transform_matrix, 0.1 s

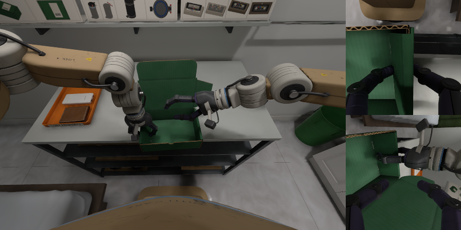R 374 -2 946, 10 86 -50, 6 49 87, 45, tips 0 -31 146, 0 30 147. L 360 114 807, 0 -4 -100, -7 100 -4, 23, tips 0 19 145, 0 -21 145. Base. Head 0 54. Camera 99 -2 1310, 58 0 -81, 0 -100 0
right matrix: -0.993 0.056 0.099 0.374 0.114 0.494 0.862 -0.002 -0.001 0.868 -0.497 0.946; gripper: 0.045; thumb: 0.000 -0.031 0.146; index: 0.000 0.030 0.147
left matrix: -0.997 -0.073 0.001 0.360 -0.073 0.997 -0.035 0.114 0.002 -0.035 -0.999 0.807; gripper: 0.023; thumb: 0.000 0.019 0.145; index: 0.000 -0.021 0.145
base: 0.000 0.000 0.000
head: -0.002 0.944

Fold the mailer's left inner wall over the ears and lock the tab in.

right matrix: -0.994 0.056 0.098 0.374 0.113 0.491 0.864 -0.002 0.000 0.869 -0.494 0.946; index: 0.000 0.031 0.147
left matrix: -0.997 -0.072 0.001 0.360 -0.072 0.995 -0.069 0.118 0.004 -0.069 -0.998 0.806; gripper: 0.000; thumb: 0.000 -0.010 0.130; index: 0.000 0.021 0.121
